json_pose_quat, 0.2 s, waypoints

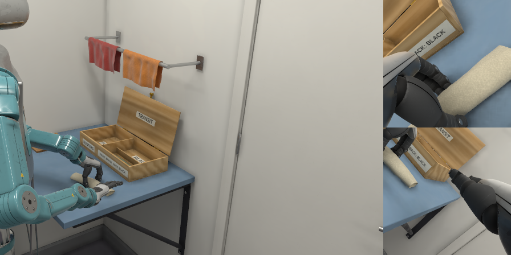R 364 -154 850, 34 23 -91, 75 52 42, 30, tips 56 104 74, 27 144 97, 5 154 102. L 393 92 815, 0 0 -100, -90 -44 0, 39, tips 15 -19 125, 21 -74 126, 4 -73 125. Base. Camera -52 -1382 1675, 49 80 -36, 87 -49 9
{"right": {"position": [0.364, -0.154, 0.850], "rotation": [0.102, 0.452, 0.866, 0.187], "gripper": 0.030, "thumb": [0.056, 0.104, 0.074], "index": [0.027, 0.144, 0.097], "middle": [0.005, 0.154, 0.102]}, "left": {"position": [0.393, 0.092, 0.815], "rotation": [0.000, -0.847, 0.531, 0.000], "gripper": 0.039, "thumb": [0.015, -0.019, 0.125], "index": [0.021, -0.074, 0.126], "middle": [0.004, -0.073, 0.125]}, "base": [0.000, 0.000, 0.000]}

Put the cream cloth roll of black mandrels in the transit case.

{"right": {"index": [0.027, 0.144, 0.096], "middle": [0.005, 0.153, 0.101]}, "left": {"position": [0.392, 0.093, 0.813], "rotation": [0.000, -0.847, 0.531, 0.002], "gripper": 0.020, "thumb": [0.015, -0.029, 0.124], "index": [0.021, -0.065, 0.125], "middle": [0.004, -0.067, 0.125]}}
